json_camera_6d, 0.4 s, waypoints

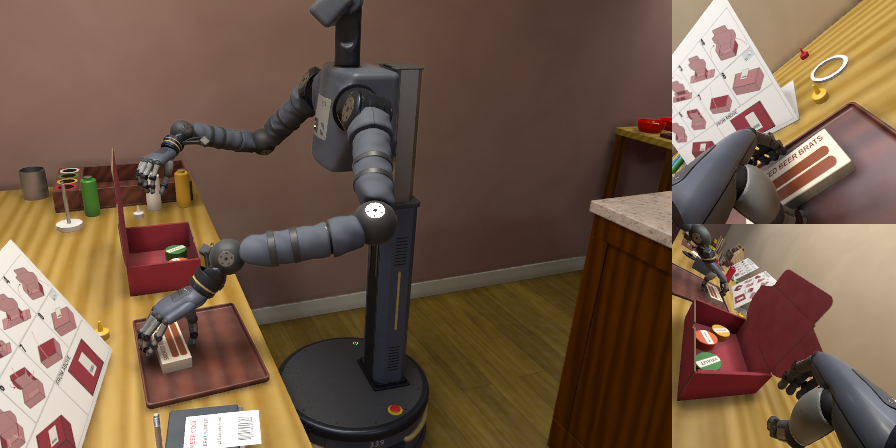R -538 -103 1695, -15 99 2, -31 -3 -95, 36, tips 15 21 124, 21 72 126, 4 73 126, -13 73 121, -27 75 109. L -345 247 1174, -13 94 32, 89 -3 45, 75, tips 15 -2 124, 21 -91 126, 4 -92 126, -13 -92 121, -27 -93 108. Base. Camera 1480, 2 -93 -37
{"right": {"position": [-0.538, -0.103, 1.695], "rotation": [0.938, 0.148, -0.313, -0.312, -0.033, -0.950], "gripper": 0.036, "thumb": [0.015, 0.021, 0.124], "index": [0.021, 0.072, 0.126], "middle": [0.004, 0.073, 0.126], "ring": [-0.013, 0.073, 0.121], "little": [-0.027, 0.075, 0.109]}, "left": {"position": [-0.345, 0.247, 1.174], "rotation": [-0.431, -0.344, 0.834, 0.893, -0.026, 0.450], "gripper": 0.075, "thumb": [0.015, -0.002, 0.124], "index": [0.021, -0.091, 0.126], "middle": [0.004, -0.092, 0.126], "ring": [-0.013, -0.092, 0.121], "little": [-0.027, -0.093, 0.108]}, "base": [0.000, 0.000, 0.000]}

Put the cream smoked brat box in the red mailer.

{"right": {"position": [-0.538, -0.103, 1.696], "rotation": [0.938, 0.148, -0.313, -0.312, -0.033, -0.950], "gripper": 0.036, "thumb": [0.015, 0.021, 0.124], "index": [0.021, 0.072, 0.126], "middle": [0.004, 0.073, 0.126], "ring": [-0.013, 0.073, 0.121], "little": [-0.027, 0.075, 0.109]}, "left": {"position": [-0.345, 0.247, 1.174], "rotation": [-0.431, -0.344, 0.835, 0.893, -0.026, 0.450], "gripper": 0.061, "thumb": [0.015, -0.009, 0.124], "index": [0.021, -0.084, 0.126], "middle": [0.004, -0.083, 0.126], "ring": [-0.013, -0.083, 0.121], "little": [-0.027, -0.083, 0.109]}, "base": [0.000, 0.000, 0.000]}
